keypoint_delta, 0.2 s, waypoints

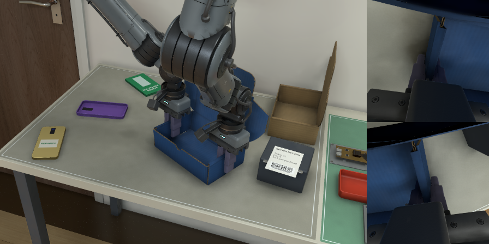R 134 710 838, 0 100 0, 68 0 -74, 13. L -9 712 992, 0 100 0, 68 0 -74, 13. Base. Camera 1540, 2 57 82, 100 -3 0

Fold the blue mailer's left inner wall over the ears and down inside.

R500501499504500497497500504 L501501498495499507501499500 B500500500
